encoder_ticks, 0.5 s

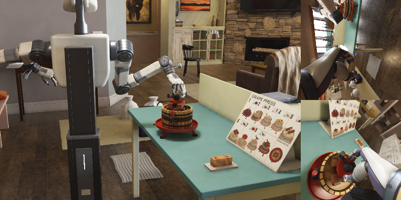R joints 43 -5 76 125 -78 -93 39, 176 -557 249, 1 0 -100, -87 -50 -1, 60, tips 15 9 124, 24 84 125, 6 84 125, -10 40 67, -21 39 59. L joints 40 79 -54 119 112 -40 -100, 473 244 281, 60 -18 -78, 26 96 -2, 32, tips 15 -23 125, 23 -70 125, 7 -71 126, -10 -40 66, -22 -39 60. Torso joints 818. Base. Camera -1690 -136 714, 96 -13 -25, -13 -99 0
2540,1990,2909,3469,1162,990,2497,60,15,9,124,24,84,125,6,84,125,-10,40,67,-21,39,59,2504,2943,1439,3398,3323,1595,914,32,15,-23,125,23,-70,125,7,-71,126,-10,-40,66,-22,-39,60,818,0,0,2048

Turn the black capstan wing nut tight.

2530,2038,2889,3405,1098,888,2657,60,15,9,124,24,84,125,6,84,125,-10,40,67,-21,39,59,2505,2943,1439,3397,3324,1594,913,32,14,-23,125,24,-70,125,7,-70,126,-10,-40,66,-21,-39,60,818,0,0,2048
